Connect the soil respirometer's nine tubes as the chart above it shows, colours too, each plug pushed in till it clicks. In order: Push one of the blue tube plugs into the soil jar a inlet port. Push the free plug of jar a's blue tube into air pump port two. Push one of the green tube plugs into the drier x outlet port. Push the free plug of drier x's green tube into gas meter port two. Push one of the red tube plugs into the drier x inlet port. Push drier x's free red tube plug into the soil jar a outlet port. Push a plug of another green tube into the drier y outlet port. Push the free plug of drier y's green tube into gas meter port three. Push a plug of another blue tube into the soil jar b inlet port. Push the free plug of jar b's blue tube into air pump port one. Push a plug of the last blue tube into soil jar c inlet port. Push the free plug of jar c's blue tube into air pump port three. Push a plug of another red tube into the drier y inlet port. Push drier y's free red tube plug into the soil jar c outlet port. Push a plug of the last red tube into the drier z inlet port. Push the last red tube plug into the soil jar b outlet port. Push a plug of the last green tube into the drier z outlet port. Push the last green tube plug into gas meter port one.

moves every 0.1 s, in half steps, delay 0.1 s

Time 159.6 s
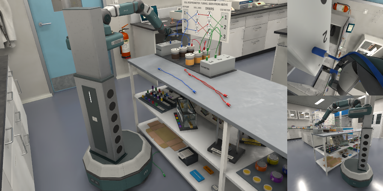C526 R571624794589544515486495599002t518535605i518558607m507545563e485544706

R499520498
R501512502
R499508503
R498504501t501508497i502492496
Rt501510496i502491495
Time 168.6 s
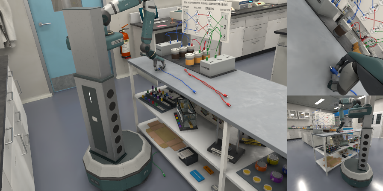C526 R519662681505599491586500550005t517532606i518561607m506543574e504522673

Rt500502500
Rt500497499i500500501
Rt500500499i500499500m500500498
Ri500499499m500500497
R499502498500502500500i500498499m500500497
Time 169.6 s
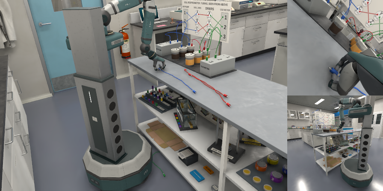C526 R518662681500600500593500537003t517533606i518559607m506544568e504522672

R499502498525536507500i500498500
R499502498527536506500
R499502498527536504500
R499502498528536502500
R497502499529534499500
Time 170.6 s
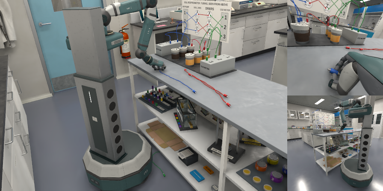C526 R518662683514585550596500474002t517534605i518559607m506543568e508533670

R498504501532522488500
R500504500526516490500
R500502500520512491500
R500502500
R500502500504502499500
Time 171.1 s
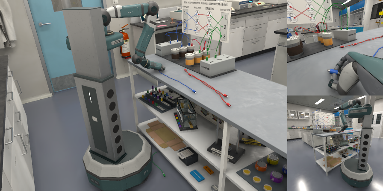C526 R519661684530569566591500459002t517534605i518559608m506543568e509546670

hold
hold
R500500500t501505498i501494497
R500494500t501511495i502489494
R500484500t502513494i503487493m500501498
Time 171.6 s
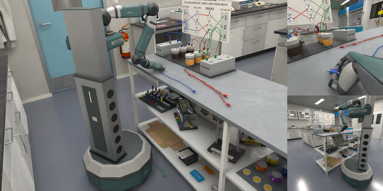C526 R519661684530569566591501458002t517534605i518558607m506543568e509546670

R500474500t502509496i502491495m500500497
R502456499497498499500t501508497i500492496
R503436497495498497500m500501497
R506416492492496494500
R508400493489494493500
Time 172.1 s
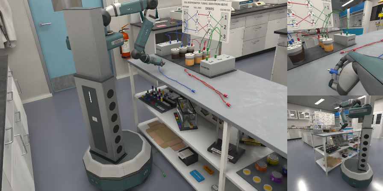C526 R519649683530570564591498459002t517534606i519557607m506544564e509536670

R521394512482486489500t502509495
R534398535475476487500t502511494i502490495
R549424562472468484500t502513493i503489494
R559452586469464482500t502514492i503488493
R565474601469462482500
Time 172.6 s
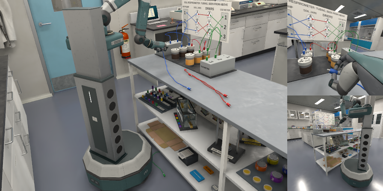C526 R528625691527579555596480481001t517535606i523557607m506545563e497505668

R566484609471462480500t503515492i497488493
R567490611472464479500i498487492
R567492611472466477500t503514492
R567492611472466477500
R564494610472468477500
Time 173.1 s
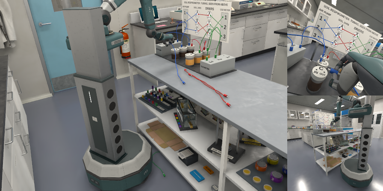C526 R546622720527587540590462522001t517535606i518557607m506545563e490501677

R562496604474470477500
R558496597473472475500
R547496582472472471500
R534498563469472470500
R522502543469474468500
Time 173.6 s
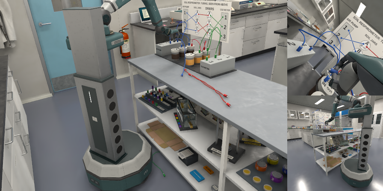C526 R562620745539588525569454556001t517535606i518557607m506545563e489509686

R511502528468476466500
R502504512468476466500
R494504502468478466500t502516491i503485491
R487504492468480466500
R482506483468480466500
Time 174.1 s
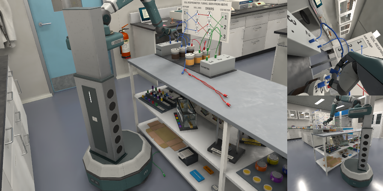C526 R564620749562578511539458582001t517535606i519557607m506545563e489513690

R480506477466480465500
R479508473466482465500
R479508473469484468500
R480510475472486471500
R482512476473488473500
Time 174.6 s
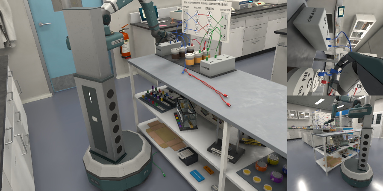C526 R559621742583556502513477597001t517535606i519557607m506545563e489513691

R485512478475490474500
R488514481480490477500
R489518487484492482500
R493522492489496491500
R499522496
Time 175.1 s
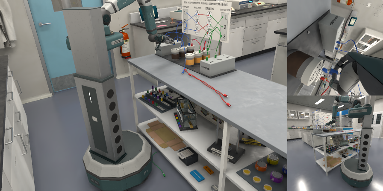C526 R556625737592538501501495600001t516535606i519557607m506545563e490517692

R501518497
R500514500
R500506500
R500502500
hold
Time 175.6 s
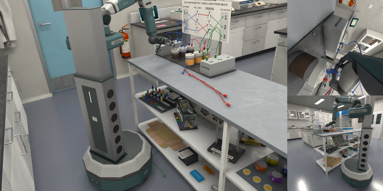C526 R556628737592538501501496600001t516535606i519557607m506545563e491520693

hold
R498502501505500496500
R498504501510500493500
R499506503510500493500
R499506503511500494500
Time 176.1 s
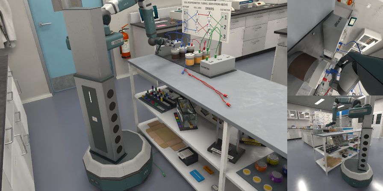C526 R556629737594535502501491600001t516535606i519557607m506545563e492523693

R498508501
R500508500
R500508500
R500508500500500500500
R499510498501500504500
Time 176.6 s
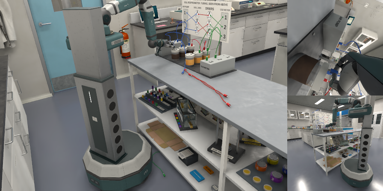C526 R556631737594533503501487599001t516536605i519557607m506545563e492526694

R499512498501502510500
R499512498500502515500
R499512496500504515500
R498514494500504515500
R496516495500504515500
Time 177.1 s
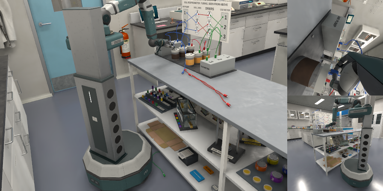C526 R556632737591542502504486599000t515536605i519557607m506545563e492525694

R496520493501502510500
R498524492
R498524494501502502500t506515492
R498522494
R498526492
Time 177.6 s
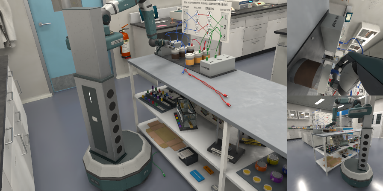C526 R556634737589546502507483598000t515536605i519558607m506545563e493525693

R498528492
R498528492499500503500
hold
R498528494496500501500
hold
R498526494
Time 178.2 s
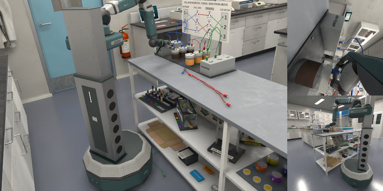C526 R556634737589546502507482598000t514537604i519559607m506545563e493526694

R499518496494500502500
R497510499492498502500
R497504499492498501500
R500502500494498500500t503511494i502488494
Rt500504498i500495498
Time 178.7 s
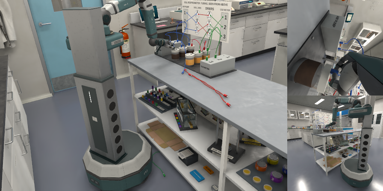C526 R556633737588547501506486599000t516536605i519558607m506545563e492524693

Rt499499500i500501500
R499506498498500501500t499497500i499503500
Rt500496500i500504500
Rt500497500
hold
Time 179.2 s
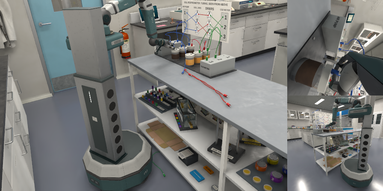C526 R555634737588547501506487599006t515532605i519562607m506545563e492524693

Rt501499500i500501500m500499504
R498498501t501498500i499501500m500500506
R485492500500498500500t502498501m500500506
R470484499500496500500m500500506
R453476490m500499505
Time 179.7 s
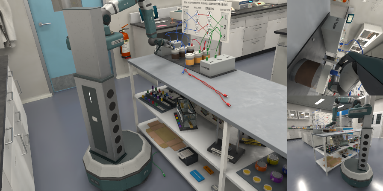C526 R553633737588547501505487599009t517530606i518564607m506545569e492523693

R442470476503498503500i500501500m500499504
R440468450509506516500m500500502
R447470425515516529500
R467478410519526534500m500500501
R489486405521532533500
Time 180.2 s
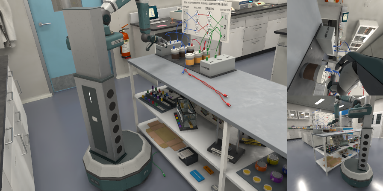C526 R538625724581559500514480597010t517529606i518565607m506544574e487510690

R505494404521536533500
R514496405520538531500
R519498406522538529500
R521498407521540527500
R524500409520540525500
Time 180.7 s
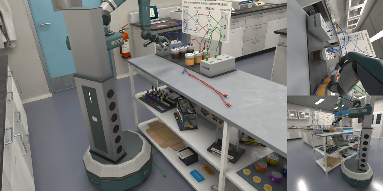C526 R539625699558581491552471581010t517529606i518565607m506543574e490501676

R524500409522540522500
R524500409522542522500
R524500411521542521500
R523502413522542518500
R523504415522542518500
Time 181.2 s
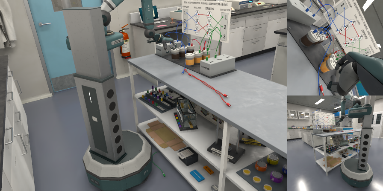C526 R544625676536593492583472548010t517529606i518565607m506543574e492496661

R523510419524542517500
R524516423524542517500
R524524430524542517500
R524534436526542517500
R526546450526540515500
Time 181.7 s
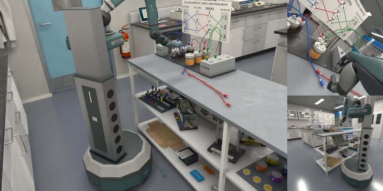C526 R550630657518598504598482505010t517529606i518565607m506543574e495496649

R526558464526536515500
R522562476523530512500
R519560486518526511500
R516552491515520508500
R513546496510514505500
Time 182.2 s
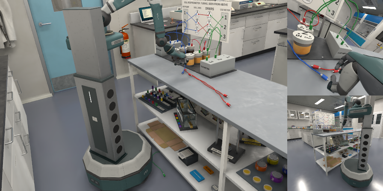C526 R556645650509597521596497473010t517529606i518565607m506543574e504508643

R509540501508508504500
R506532506
R504522507
R502516506
R501508504
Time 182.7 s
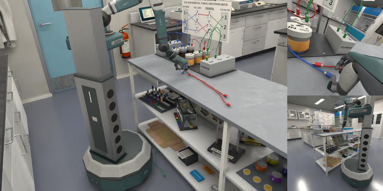C526 R558654652508596525595500468010t517529606i518565607m506543574e508518644

hold
hold
R502506508500498500500
R507514515500496500500
R505518515500496500500
R504520511
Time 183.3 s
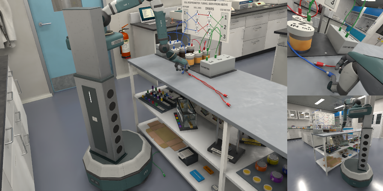C526 R559657653508596525595500470010t517529606i518565607m506543574e509520645

R502520506500498500500
R501518502
R500514500
R500510500t500505500i500496501
R500506500
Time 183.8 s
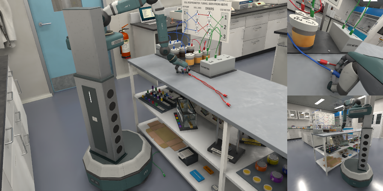C526 R559661655507596525596500471010t517529606i518565607m506543574e510525646

Ri500495500
Rt500497500i500494500
Rt500499499i500498499m500500499
Rt501501499i501498498m500500497
R498502501i501498498
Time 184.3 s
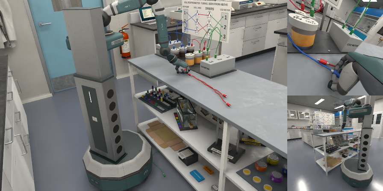C526 R559662655508596525596500471005t517532606i518560608m506543574e511525646

R498496501494494502500m500500497
R498488501489486504500i500498500m500500497
R497484503480476504500t500501500m500500497
R497482503476468503500
R493486504472462505500i500498500
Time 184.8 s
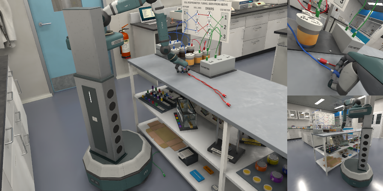C526 R559660655505598520598500478003t518533606i519559607m506543570e510523646

R491492505471460503500t500502499
R489498506472460498500i500498499
R491500505473460496500
R493504504473460496500
R495510504473460494500
